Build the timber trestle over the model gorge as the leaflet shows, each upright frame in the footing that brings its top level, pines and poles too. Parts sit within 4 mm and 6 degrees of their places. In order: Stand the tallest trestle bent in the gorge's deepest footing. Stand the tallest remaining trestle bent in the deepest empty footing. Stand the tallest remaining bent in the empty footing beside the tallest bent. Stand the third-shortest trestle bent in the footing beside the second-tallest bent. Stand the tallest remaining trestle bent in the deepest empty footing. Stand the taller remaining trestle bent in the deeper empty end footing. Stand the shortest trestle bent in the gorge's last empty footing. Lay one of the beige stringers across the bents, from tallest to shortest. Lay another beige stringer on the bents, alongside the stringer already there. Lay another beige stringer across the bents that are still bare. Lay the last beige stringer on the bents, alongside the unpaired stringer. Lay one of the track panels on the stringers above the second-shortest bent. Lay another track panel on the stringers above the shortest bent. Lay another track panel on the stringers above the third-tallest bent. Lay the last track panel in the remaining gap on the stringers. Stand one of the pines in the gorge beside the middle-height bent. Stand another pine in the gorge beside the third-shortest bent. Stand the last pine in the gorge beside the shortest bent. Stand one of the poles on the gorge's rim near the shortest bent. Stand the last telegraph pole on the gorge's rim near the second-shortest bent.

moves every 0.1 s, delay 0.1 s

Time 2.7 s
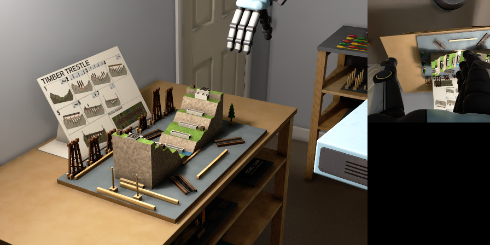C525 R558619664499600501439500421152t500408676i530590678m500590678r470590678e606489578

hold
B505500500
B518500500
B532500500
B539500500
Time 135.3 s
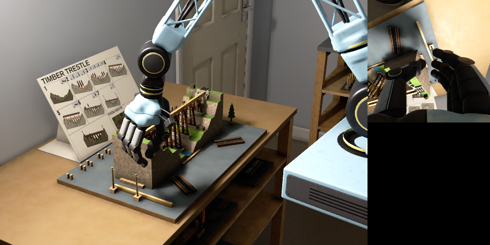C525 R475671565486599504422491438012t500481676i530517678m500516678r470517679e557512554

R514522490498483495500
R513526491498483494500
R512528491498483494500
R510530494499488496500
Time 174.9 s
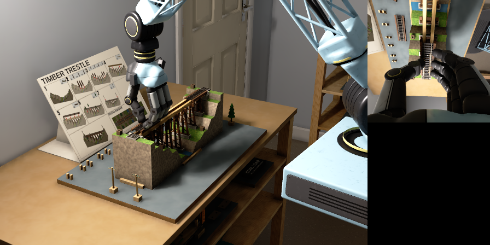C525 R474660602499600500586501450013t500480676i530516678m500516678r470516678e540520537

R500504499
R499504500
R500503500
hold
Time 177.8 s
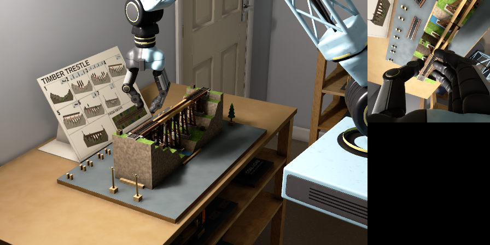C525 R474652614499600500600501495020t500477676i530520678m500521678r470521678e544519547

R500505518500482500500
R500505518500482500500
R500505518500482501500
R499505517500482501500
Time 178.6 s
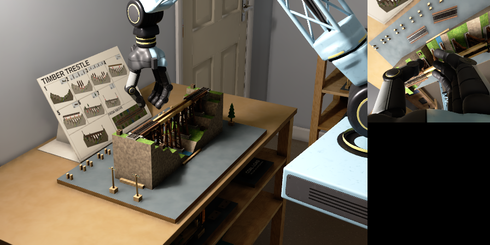C525 R474657629499600500588501548020t500477676i530520678m500521678r470521678e542524561

hold
hold
R501499499501500501500
hold
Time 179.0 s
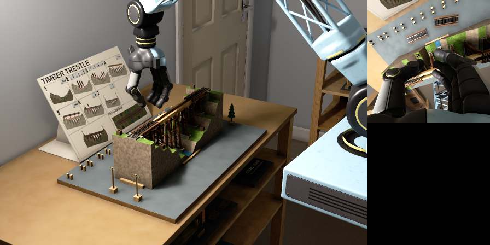C525 R474658632499600500583501556020t500477676i530520678m500521678r470521678e541525564

R500500500500500500500
hold
hold
R500501507500492500500
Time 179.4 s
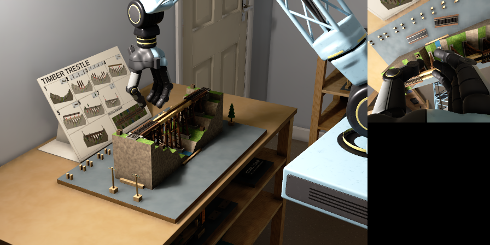C525 R474658632499600500583501556020t500477676i530520678m500521678r470521678e542525563

R500504514500484500500
R500506518500482500500
R500506516500482500500
R500505516500482500500
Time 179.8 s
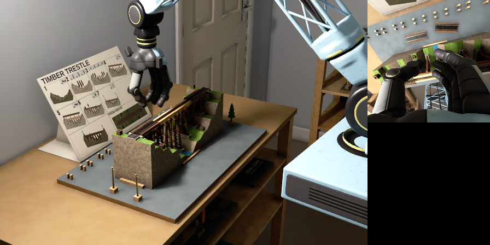C525 R473660637499600500571500570020t500477676i530520678m500521678r470521678e541526568

R499506516500481500500
R499507516500481501500
R500507516500482501500
R501508516500482500500
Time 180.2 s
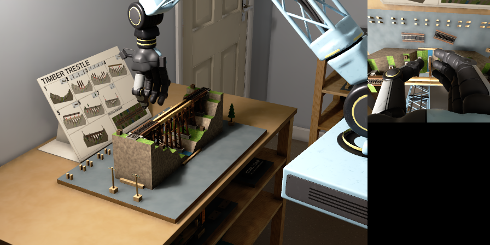C525 R473662644499600500548500588020t500477676i530520678m500521678r470521678e541529575

R499509515500482500500
R499509514500482500500
R500510515500482500500
R499511514500482501500
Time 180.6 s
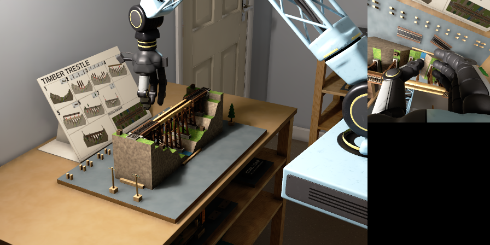C525 R473666650500600500523500597020t500477676i530520678m500521678r470521678e541533582

R500511514500482501500
R499512513500482501500
R499513513501482500500
R499515512501482500500
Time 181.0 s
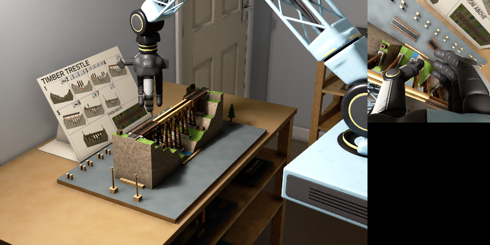C525 R473671656499600500495500600020t500477676i530520678m500521678r470521678e542537590

R500515511500482500500
R500516510500482500500
R500518509500481500500
R499520508500482501500
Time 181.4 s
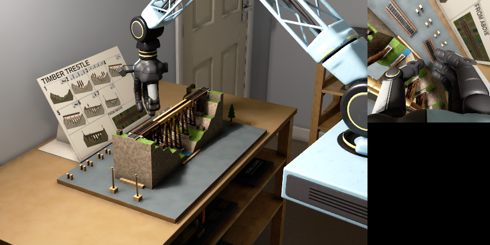C525 R472678661500600500468500595020t500477676i530520678m500521678r470521678e542543596

R499521507500482501500
R500522505500482500500
R499522503500482500500
R500522502500486501500
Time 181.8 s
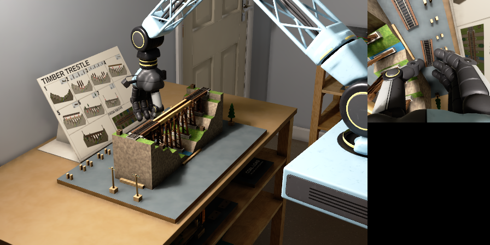C525 R472687664500600500443500582020t500477676i530520678m500521678r470521678e541549603

R500519502501490501500
R501512501501495500500
hold
R500499500500500500500
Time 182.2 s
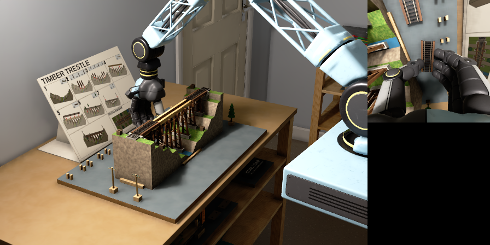C525 R472695665499600501430499572020t500477676i530520678m500521678r470521678e541553606

R500499500
R500501500
R500505500
R500509500
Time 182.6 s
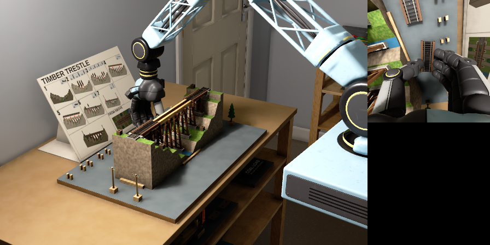C525 R472695665499600501430499572020t500477676i530520678m500521678r470521678e541553606

R500509500
R500507499
hold
R500501500
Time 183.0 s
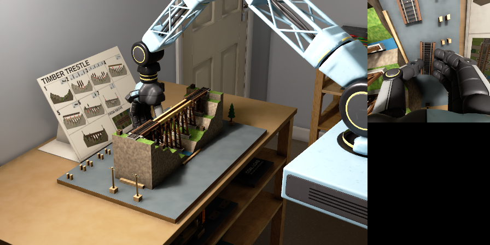C525 R472698665499600501430499572020t500477676i530520678m500521678r470521678e540555607

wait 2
Rt500501500i500498500m500498500r500498500
Rt500504500i500495500m500495500r500495500
Rr500495500
Rt500504500i500495500m500495500r500495500
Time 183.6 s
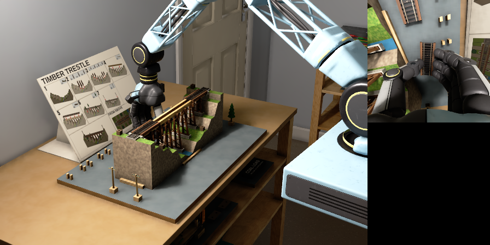C525 R472699665499600501430499572018t500478676i530519678m500519678r470519678e540555607

Rt500504500i500495500m500495500r500495500
Rt500501500i500499500m500499500r500499500
Rt500504499i500498499m500498499r500498499
Rt500504498
R501499500
R501493500
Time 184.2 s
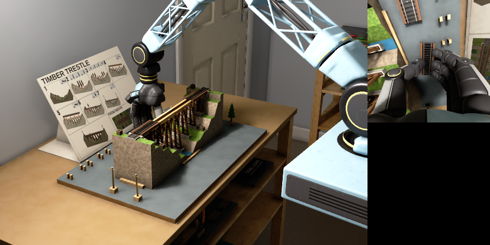C525 R472698665499600501430499572013t500479676i530516678m500516678r470516678e540555607

R500485500500499500500
R500477500500498500500
R501471499500497500500
R503463498500496500500
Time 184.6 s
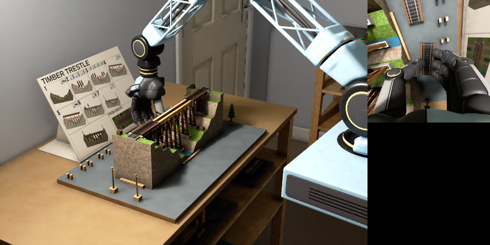C525 R472691665499600501429499570013t500479676i530516678m500516678r470516678e541552606

R506458496499495500500
R510454493499494500500
R515454490500493499500
R522456484500493499500
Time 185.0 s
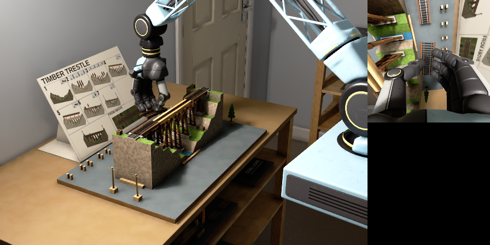C525 R475673663499600501423499564013t500479676i530516678m500516678r470516678e548541601

R528462479499493500500
R532470476499493500500
R533478475499493499500
R530486476499495499500
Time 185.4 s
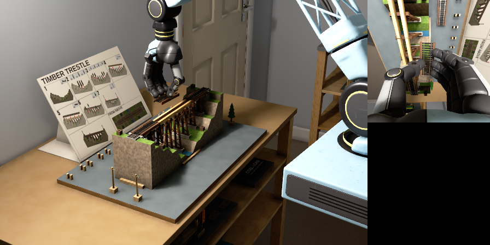C525 R488658654498600501417498555013t500479676i530516678m500516678r470516678e561526593

R526493480499496499500
R518504487
R509513493
R502511498500499500500
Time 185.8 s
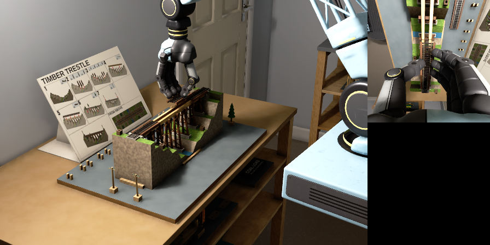C525 R497656646499600500414499551013t500479676i530516678m500516678r470516678e568518586

R500504499500499500500
hold
hold
R500501500
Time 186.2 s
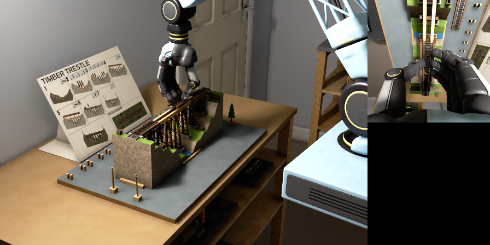C525 R497658646499600500414499550013t500479676i530516678m500516678r470516678e568519587

R500502499
R500504499
R500505500
R501505501
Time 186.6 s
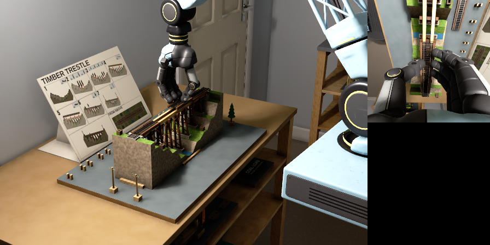C525 R497660646499600500414499550013t500479676i530516678m500516678r470516678e568519587

R501504501
R501504501
R500503501
hold
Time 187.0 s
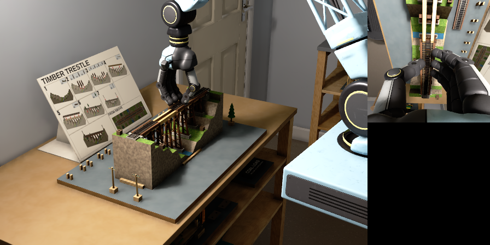C525 R498662646499600500414499550013t500479676i530516678m500516678r470516678e567520588

R500500500
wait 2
Ri500499499m500499499r500499499
Rt500501499i500501499m500501499r500501499
Rt500499500i500504500m500504500r500504500
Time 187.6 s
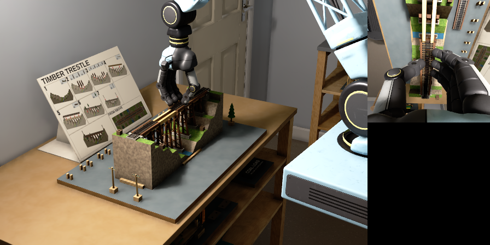C525 R498662646499600500414499550013t500479676i530516678m500516678r470516678e567520588

Rt500498500i500504500m500504500r500504500
hold
Ri500502500m500502500r500502500
hold
hold
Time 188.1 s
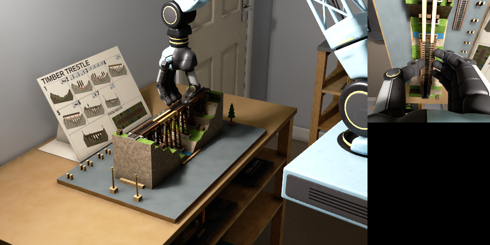C525 R498662646499600500414499550020t500478676i530520678m500520678r470520678e567520588

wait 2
R500496500
R500490500
R496485499
R489485497
R479492495
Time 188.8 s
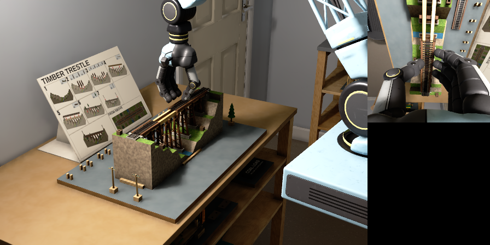C525 R497658646499600500414499550020t500478676i530520678m500521678r470520678e568519587

R469502494
R462511492500501500500
R458515491
R457518491
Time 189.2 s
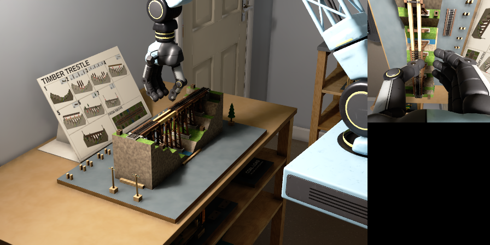C525 R485658643499600500414499551020t500478676i530520678m500521678r470520678e561522587

R458522491
R462529492
R468535493
R475538495501501501500e476527510
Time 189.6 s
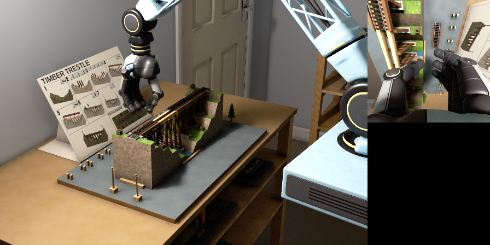C525 R467668639500600500414500551020t500478676i530521678m500521678r470521678e548532589

R483540497e480525510
R489538497
R494533498500500501500
R498527499
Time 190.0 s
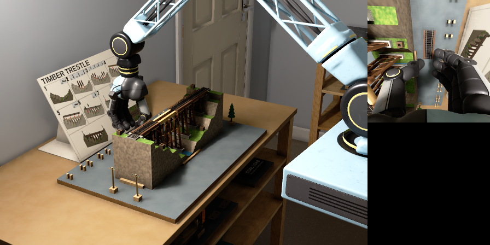C525 R458685638500600500415499552020t500478676i530521678m500521678r470521678e538544593

R500522500
R500515500
hold
hold
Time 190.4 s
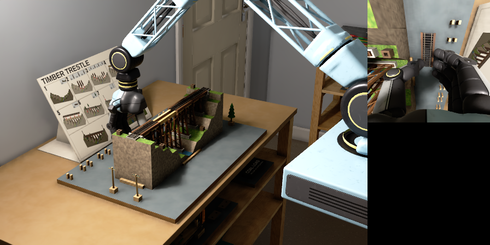C525 R457695637499600500415499552020t500478676i530521678m500521678r470521678e534549595

R501499500
hold
R500503500
R501507500
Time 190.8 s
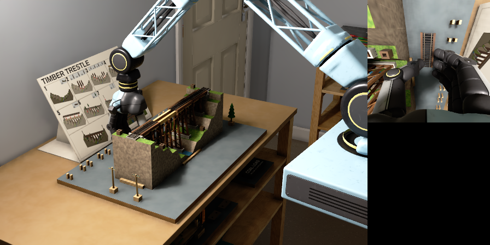C525 R457695637499600500415499552020t500478676i530521678m500521678r470521678e534549595

R501510500
R501509500
R500505500
R500502500
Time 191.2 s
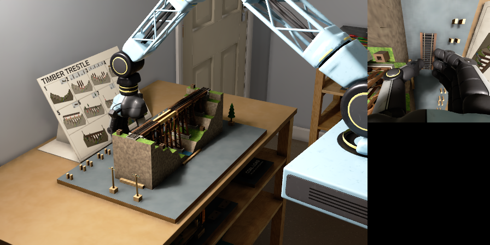C525 R458698637499600500415499552020t500478676i530521678m500521678r470521678e533551596

hold
hold
Rt500503500i500496500m500497500r500496500
Rt500505500i500495500m500495500r500495500
Ri500495500r500495500
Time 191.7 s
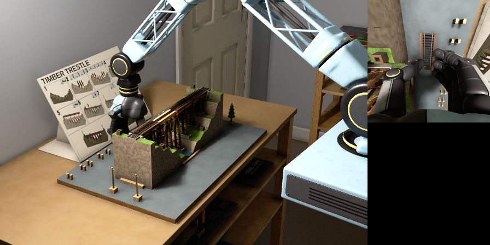C525 R458699637499600500415499552018t500479676i530519678m500519678r470519678e533552596

Rt500505500i500495500m500495500r500495500
Rt500501500i500499500m500499500r500499500
Rt500504498i500498499m500498499r500498499
R500501501
R501500504
R501500506
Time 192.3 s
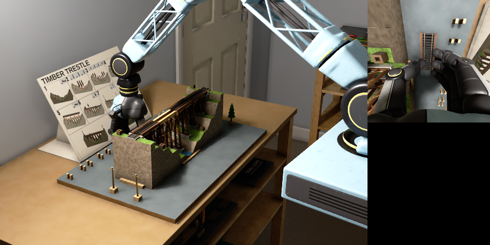C525 R458699637499600500415499552013t500480676i530517678m500517678r470517679e533552596

R501500507
R501500506
hold
hold
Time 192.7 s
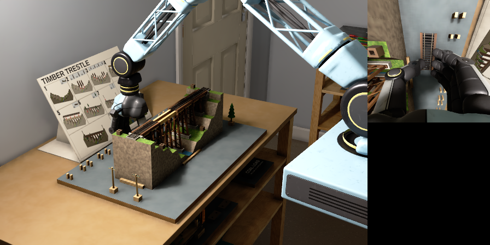C525 R458699640499600500415499552013t500480676i530517678m500517678r470517678e534552598

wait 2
Rt500501499i500500499m500501499r500500499
Rt500498500i500503500m500503500r500503500
Rt500497500i500504500m500504500r500504500
R500500500
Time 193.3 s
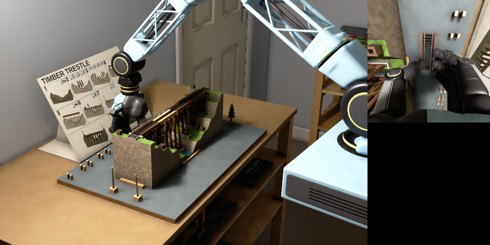C525 R458699640499600500415499552015t500480676i530518678m500518678r470518678e534552598

Rt500497500
hold
Rt500498500
hold
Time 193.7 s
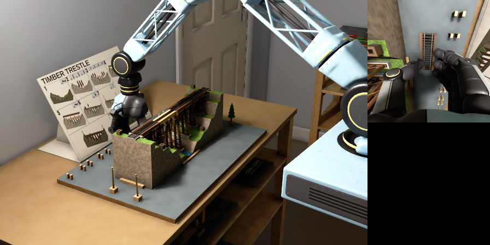C525 R458699640499600500415499552021t500477676i530521678m500521678r470521678e534552598

hold
R500496500
R500492500
R499489498t500501500
R497488493
